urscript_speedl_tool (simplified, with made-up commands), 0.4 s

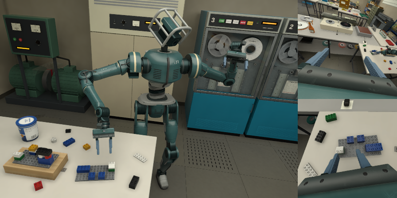R -183 720 798, 14 79 -60, -97 -1 -23, 52. L 537 305 1127, -26 43 -86, -96 -3 28, 110. Base. Camera 818, 3 44 90, 100 -7 0

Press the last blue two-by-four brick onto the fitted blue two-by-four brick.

right: speedl(in_tool([-0.107, 0.146, -0.127, 0.30, 0.00, -0.39]), a=5)
right: rq_move(134)
left: speedl(in_tool([0.000, 0.000, 0.000, 0.00, 0.00, 0.00]), a=5)
left: rq_move(0)
set_base([0.000, 0.000, 0.000])
